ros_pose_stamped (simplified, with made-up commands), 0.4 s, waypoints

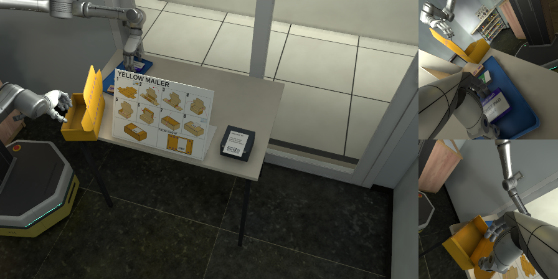R 548 -143 993, 24 15 -96, -24 97 9, 44, tips 14 20 134, 25 81 136, 7 81 136, -11 82 132. L 699 360 811, 12 -7 -99, 33 94 -2, 72, tips 11 -7 134, 25 -95 135, 6 -95 135, -12 -96 131. Base. Camera 1190 -1081 2090, -5 61 -79, 100 7 -1
right_pose: {position: {x: 0.5481, y: -0.1428, z: 0.9927}, orientation: {x: -0.116, y: 0.983, z: 0.061, w: 0.127}}
right_gripper: {position: 0.0444}
right_thumb: {thumb_x: 0.0136, thumb_y: 0.0202, thumb_z: 0.1345}
right_index: {index_x: 0.0249, index_y: 0.0809, index_z: 0.1356}
right_middle: {middle_x: 0.0066, middle_y: 0.0809, middle_z: 0.1356}
right_ring: {ring_x: -0.0113, ring_y: 0.0815, ring_z: 0.1316}
left_pose: {position: {x: 0.6990, y: 0.3601, z: 0.8109}, orientation: {x: 0.169, y: 0.983, z: -0.024, w: 0.067}}
left_gripper: {position: 0.0720}
left_thumb: {thumb_x: 0.0114, thumb_y: -0.0067, thumb_z: 0.1338}
left_index: {index_x: 0.0249, index_y: -0.0947, index_z: 0.1355}
left_middle: {middle_x: 0.0064, middle_y: -0.0951, middle_z: 0.1354}
left_ring: {ring_x: -0.0116, ring_y: -0.0957, ring_z: 0.1314}
base: {forward: 0.0000, left: 0.0000, turn_left: 0.000}

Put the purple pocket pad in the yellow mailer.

right_pose: {position: {x: 0.5481, y: -0.1430, z: 0.9925}, orientation: {x: -0.116, y: 0.983, z: 0.061, w: 0.127}}
right_thumb: {thumb_x: 0.0137, thumb_y: 0.0202, thumb_z: 0.1345}
right_middle: {middle_x: 0.0065, middle_y: 0.0801, middle_z: 0.1357}
left_pose: {position: {x: 0.6989, y: 0.3610, z: 0.8108}, orientation: {x: 0.169, y: 0.983, z: -0.022, w: 0.067}}
left_gripper: {position: 0.0624}
left_thumb: {thumb_x: 0.0124, thumb_y: -0.0117, thumb_z: 0.1338}
left_index: {index_x: 0.0249, index_y: -0.0897, index_z: 0.1355}
left_middle: {middle_x: 0.0064, middle_y: -0.0899, middle_z: 0.1354}
left_ring: {ring_x: -0.0116, ring_y: -0.0907, ring_z: 0.1314}
base: {forward: 0.0000, left: -0.0001, turn_left: 0.000}
